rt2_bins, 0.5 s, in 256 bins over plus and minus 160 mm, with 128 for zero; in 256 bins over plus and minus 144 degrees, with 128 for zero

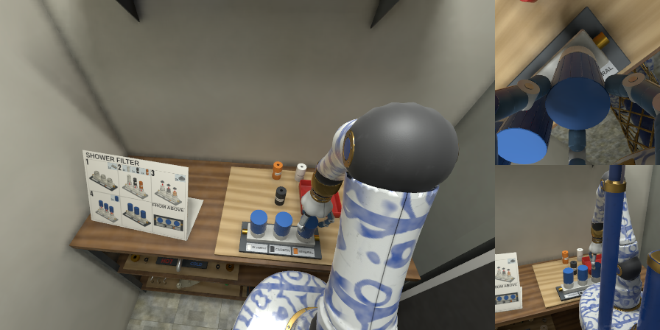R 393 -22 161, 0 0 -100, -96 -29 0, 57, tips 0 -36 147, 32 18 147, -32 18 146. Base. Head 5 47. Camera 19 157 820, 68 5 -73, 8 -100 0

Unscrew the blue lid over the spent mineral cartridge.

0 129 128 128 128 128 138 187 128 135 126 120 123 125 136 124 125 128 128 128 128 128
